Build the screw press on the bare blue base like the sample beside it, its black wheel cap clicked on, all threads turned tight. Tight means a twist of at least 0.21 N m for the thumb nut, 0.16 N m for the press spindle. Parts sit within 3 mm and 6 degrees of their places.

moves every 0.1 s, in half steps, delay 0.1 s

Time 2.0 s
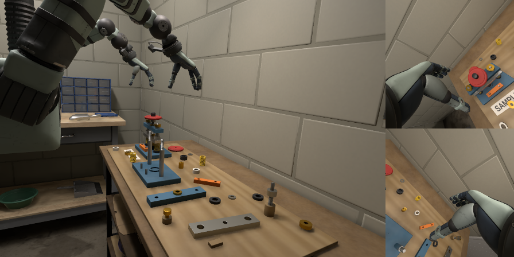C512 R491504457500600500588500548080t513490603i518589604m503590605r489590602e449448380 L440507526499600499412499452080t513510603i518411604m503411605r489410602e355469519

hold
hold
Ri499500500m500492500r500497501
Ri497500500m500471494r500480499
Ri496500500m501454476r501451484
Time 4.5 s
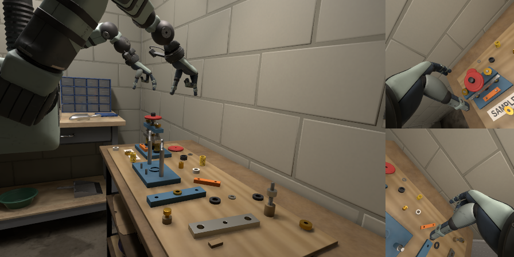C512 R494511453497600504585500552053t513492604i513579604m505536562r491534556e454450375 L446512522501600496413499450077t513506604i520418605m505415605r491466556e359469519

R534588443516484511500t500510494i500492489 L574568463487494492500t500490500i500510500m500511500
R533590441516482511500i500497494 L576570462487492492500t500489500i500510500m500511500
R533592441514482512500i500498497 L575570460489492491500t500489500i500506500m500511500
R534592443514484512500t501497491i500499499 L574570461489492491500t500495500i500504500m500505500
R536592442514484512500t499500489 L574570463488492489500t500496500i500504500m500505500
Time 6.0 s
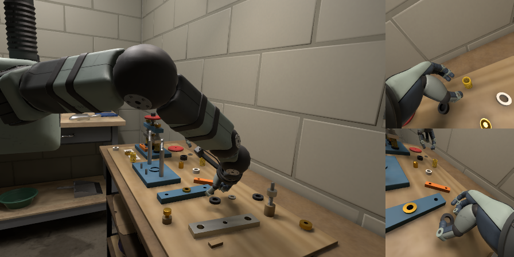C512 R520580412457586528554499584029t513510591i513568591m505537563r491534556e482501336 L506568492527591468425499434037t513486604i520436605m505435605r491466555e413492513

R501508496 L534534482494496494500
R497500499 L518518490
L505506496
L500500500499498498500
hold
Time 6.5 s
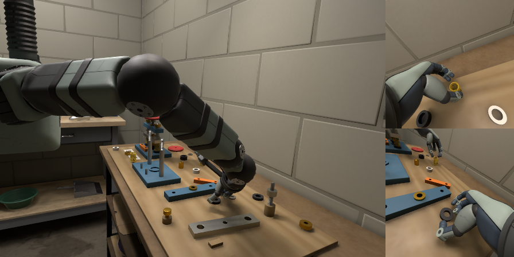C512 R521582411455585529553499585030t513510591i513569591m505537563r491534556e483504338 L514575489531589466427499432037t513486604i520436605m505435605r491466555e421500507

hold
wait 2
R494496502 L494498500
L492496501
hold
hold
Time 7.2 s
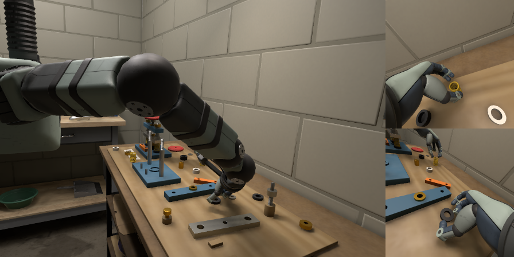C512 R521582411455585529553499585030t513510591i513569591m505537563r491534556e483504337 L513575489531589466427499431037t513486604i520436605m505435605r491466555e420500508

hold
R499510503
R499522504500498500500t500502500i500498501
R497524505t500505500i500495501
R497516505t501505500i500495500
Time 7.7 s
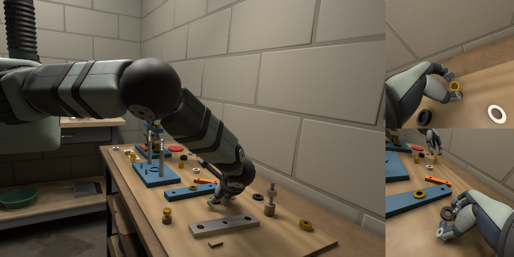C512 R521585412455585528552499585028t513511591i513568592m505537563r491534556e484505339 L513574489531589466427499431037t513486604i520436605m505435605r491466555e420500508

Rt501504500i501495500
Rt501503500i501495500
Ri500495500
Ri500495500
Rt500502500i500495500
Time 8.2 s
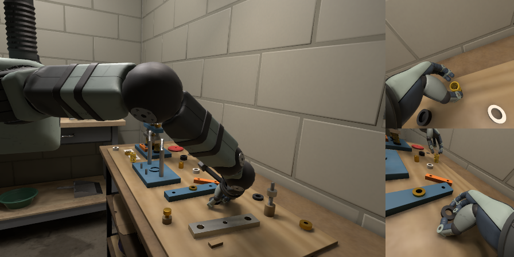C512 R521587412455585528552499585018t514517591i514559592m505536563r491534556e485506340 L513574489531589466427499431037t513486604i520436605m505435605r491466555e420500508

Rt500501500i500499500
R497498499t500501499i501498499m500500499r500500499
R497496499t500504498i501495498m500500497r500500497
R498490501t500503499i501496498
R496482501i500496499m500500497
R496476501t500501500m500500497r500500498
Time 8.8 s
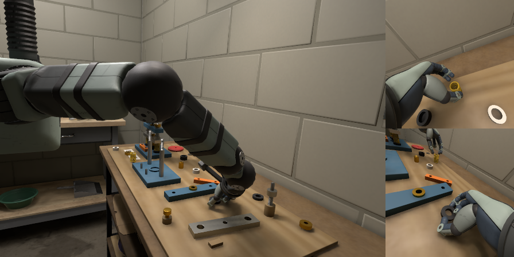C512 R521585412455585528552499585016t514518591i514558591m505537560r491534553e484505339 L513575489531589466427499431037t513486604i520436605m505435605r491466555e420500508

R498476501i500497499
R498478501r500501498
hold
R496494501
hold
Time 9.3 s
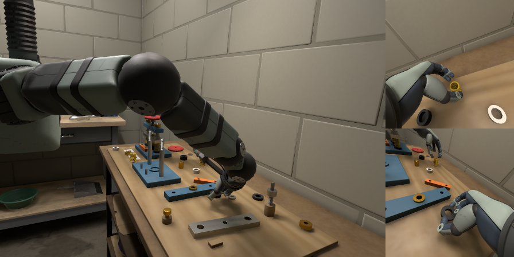C512 R521581412455585528552499585017t514518591i514558592m505537557r491535551e484503338 L513574489531589466427499431037t513486604i520436605m505435605r491466555e420500508

hold
R494488502
R487476506
R475464514
R463454523
R448446534
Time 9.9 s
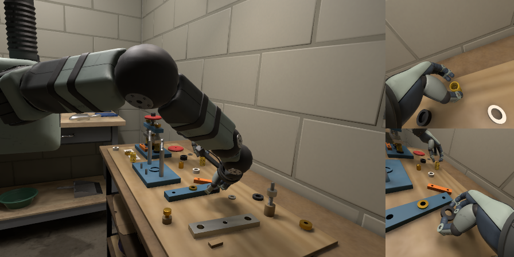C512 R518576414455585528552499585017t514518591i514558592m505537557r491535551e483501337 L513575489531589466427499431037t513486604i520436605m505435605r491466555e420500508

R437440540
R430438544e488474489
R430440544
R428442545 L498500501
R429440547
